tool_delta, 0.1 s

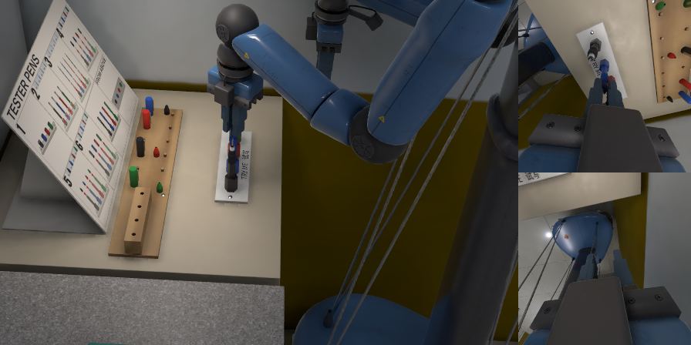R 177 937 1402, -1 100 0, 3 0 100, 30. L -5 958 1230, 0 100 1, -84 -1 55, 11. Base. Camera 1943, 3 66 75, 100 -5 0

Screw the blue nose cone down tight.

R500500500 L500500500501499553497 B500500500
